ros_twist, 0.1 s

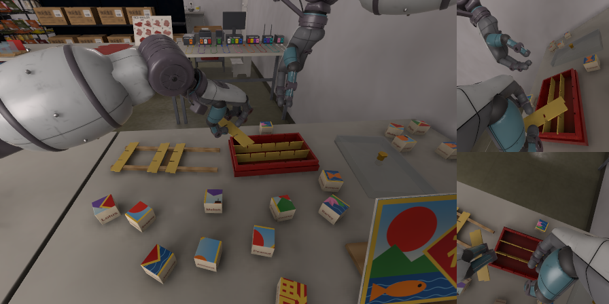R 684 -340 217, -59 36 -72, 68 -26 -69, 26, tips 21 35 153, 30 81 154, 6 81 154. L 703 -188 136, 18 -14 -97, -29 94 -19, 13, tips 24 -34 133, 26 -80 136, 9 -54 85. Base. Camera 267 -27 429, 73 -25 -63, -33 -94 0

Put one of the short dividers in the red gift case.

right_twist: {linear: {x: -0.057, y: 0.055, z: 0.005}, angular: {x: 0.13, y: 0.43, z: -0.09}}
right_gripper: {position: 0.026}
right_thumb: {thumb_x: 0.000, thumb_y: 0.000, thumb_z: 0.000}
right_index: {index_x: 0.000, index_y: 0.000, index_z: 0.000}
right_middle: {middle_x: 0.000, middle_y: 0.000, middle_z: 0.000}
left_twist: {linear: {x: -0.066, y: -0.094, z: 0.099}, angular: {x: -0.35, y: -0.18, z: 1.09}}
left_gripper: {position: 0.000}
left_thumb: {thumb_x: 0.000, thumb_y: 0.000, thumb_z: 0.000}
left_index: {index_x: 0.000, index_y: 0.000, index_z: 0.000}
left_middle: {middle_x: 0.000, middle_y: 0.000, middle_z: 0.000}
cmd_vel: {linear: {x: 0.000, y: 0.000}, angular: {z: 0.00}}
